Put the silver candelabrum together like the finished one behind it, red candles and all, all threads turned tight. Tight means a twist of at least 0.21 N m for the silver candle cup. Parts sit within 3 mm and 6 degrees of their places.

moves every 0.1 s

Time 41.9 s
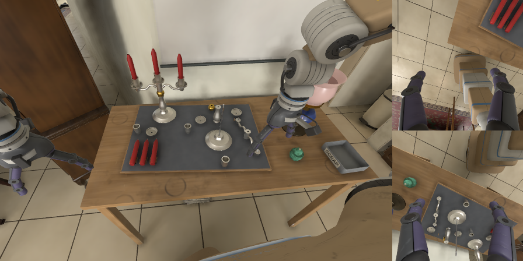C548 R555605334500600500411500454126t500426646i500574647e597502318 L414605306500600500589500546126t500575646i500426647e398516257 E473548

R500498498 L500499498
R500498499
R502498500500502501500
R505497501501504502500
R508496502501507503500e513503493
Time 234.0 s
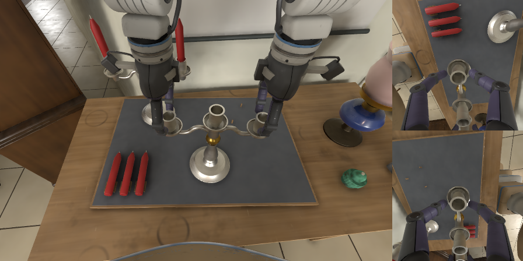C554 R535575314500600500490500400041t500471646i500529647e582486287 L486575315500600500509500600042t500530646i500471647e439486284 E499554

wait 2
R501497498 L497499499
R508493498 L488499500
R517487497 L477499500500498500500e484496498
R531482497 L464499495497486500500
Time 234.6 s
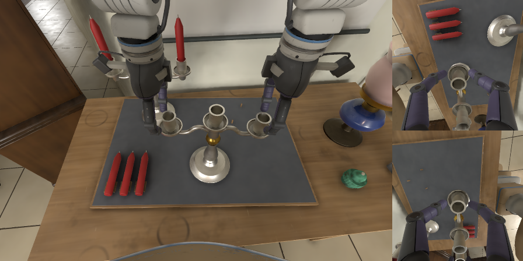C554 R539572314500600500490500400041t500471646i500529647e585485285 L481575315501600500508500600042t500530646i500471647e435485284 E499554

R541479497 L458500490494473501500
R545480499 L464506488493468502500
R544483501 L475514488493466503500
R535488501 L484526490492461505500
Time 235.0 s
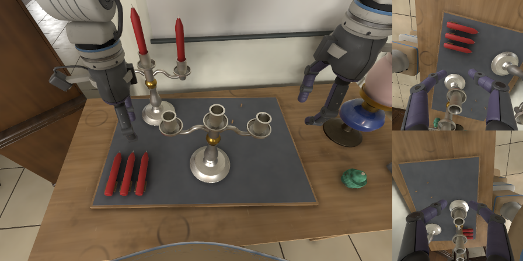C554 R558565314499600500490500400041t500471646i500529647e599483276 L466579311501600491465509593042t500530646i500471647e422487286 E499554

R523492500 L490536493490456506500e497528522
R513495500 L493540496490454508500
R508496500 L495542497490453510500
R504497499 L497542498491456511500
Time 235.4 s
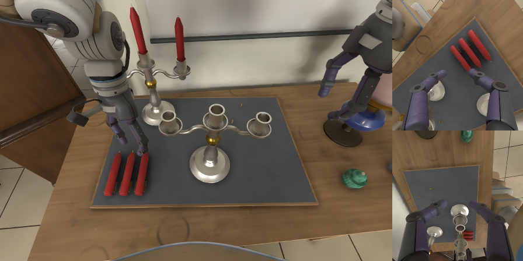C554 R565563314500600500490500400041t500471646i500529647e603483273 L463595309500597476414512549042t500530646i500471647e421501296 E499554

L498542499492460511500
L499534499495471509500
L499526498497481506500
L499516499498489503500
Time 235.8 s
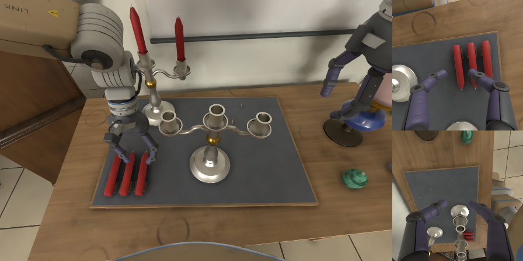C554 R565562314500600500490500400041t500471646i500529647e603483273 L462611308500594467400502505042t500530646i500471647e423515302 E499554

L499509499499494502500
L500504499
hold
hold
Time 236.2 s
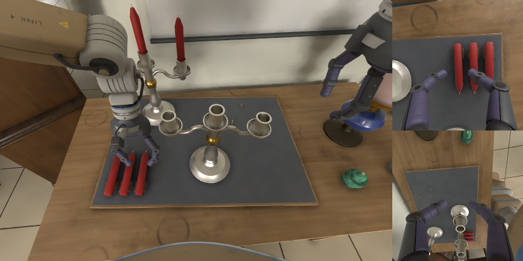C554 R565562314500600500490500400041t500471646i500529647e603483273 L462614308500594466400500499042t500530646i500471647e424518303 E499554

hold
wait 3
L499503499t500496500i500506500
L498507499500499500500
L498511499t500496500i500506500
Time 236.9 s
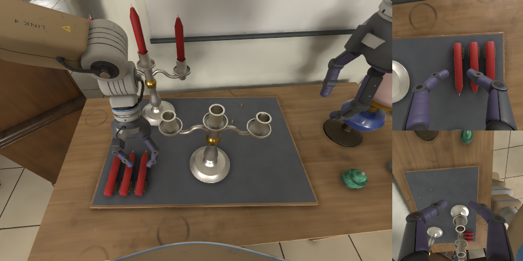C554 R565562314500600500490500400041t500471646i500529647e603483273 L462616308501594466400500498034t500526646i500475647e424519303 E499554

L497513500t500496500i500505499
L498514499t500496500i500503500
L499513499t500498500i500504499e505507502
L500510499t500492498i500513496
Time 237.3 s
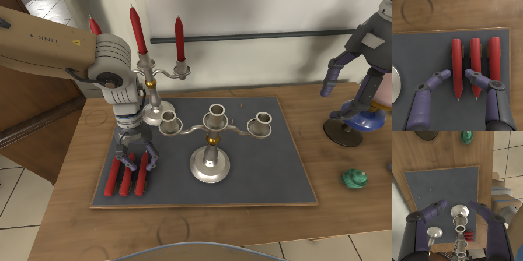C554 R565562314500600500490500400041t500471646i500529647e603483273 L462622308500594466400500498026t500522646i500480646e425523304 E499554

L499507499t500498500i500504499
L499505499t500492498i500510497
L499503499t500503501i500493502
Lt500503501i500492503
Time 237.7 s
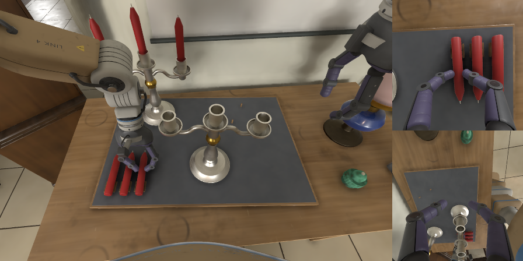C554 R565562314500600500490500400041t500471646i500529647e603483273 L462624308500594466400500498018t500519645i500484645e425524305 E499554

Li500490503
Li500496501
L500499499i500500499
Lt500496500i500506499
Li500505500
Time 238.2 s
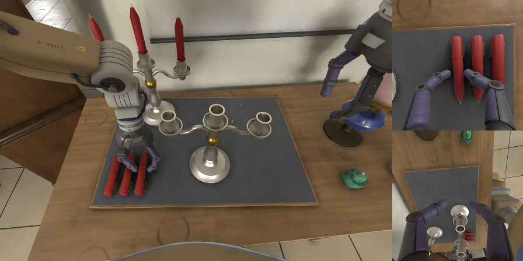C554 R565562314500600500490500400041t500471646i500529647e603483273 L462625308501594466400500498024t500520646i500480646e425525305 E499554

Lt500495500
Lt500495500i500504500
Lt500501500i500505500
Lt500498499i500504499
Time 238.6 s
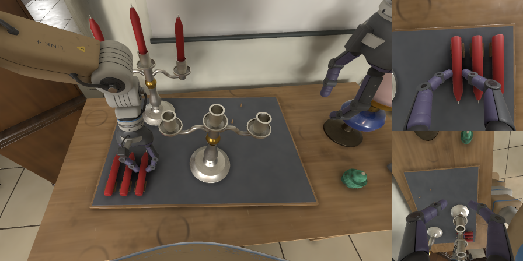C554 R565562314500600500490500400041t500471646i500529647e603483273 L462625308500594466400500498017t500517646i500483647e425525305 E499554

Lt500493497i500510496
Lt500488496i500514494
L499497499t500488496i500515494
L499487498500500499500i500515494
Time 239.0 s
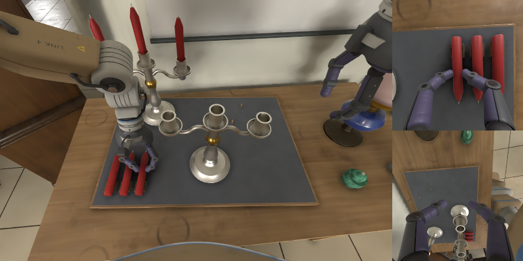C554 R565562314500600500490500400041t500471646i500529647e603483273 L462624308500594466400500498014t500516646i500485646e425524305 E499554

L499474498501501498500
L499458499503504494500
L498445499505506489500
L498438498508508486500e461461477
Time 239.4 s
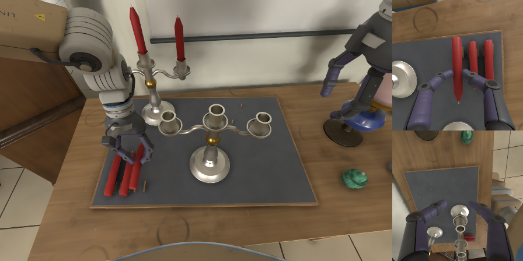C554 R565562314500600500490500400041t500471646i500529647e603483273 L462608308508595470400509504014t500515646i500485646e416514300 E499554

L498436497510510484500e458464471
L498434497512512482500e455470466
L498435498513513481500e456478464
L501436498515513481500e459485463
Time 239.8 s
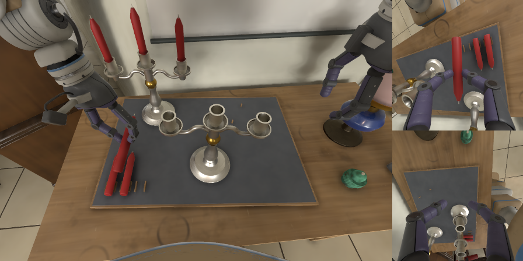C554 R565562314500600500490500400041t500471646i500529647e603483273 L462581308528595485408531524014t500515646i500485646e397500286 E499554

L506437498518513480500e464491464
L516440498520513481500
L526444499522513482500
L538455500523512483500
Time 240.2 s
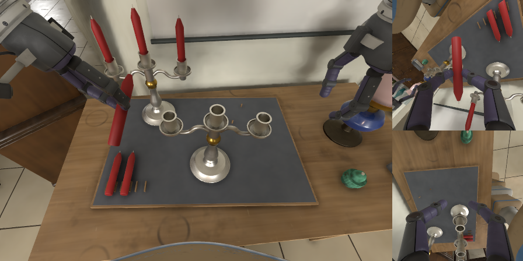C554 R565563315500600500490500400041t500471646i500529647e604483274 L469555309553585504426543552014t500515646i500485646e385498273 E499554

L549464501524511483500
L556476501525510485500e511498510
L561485501526509486500e521496517
L563494501525507487500e530497525
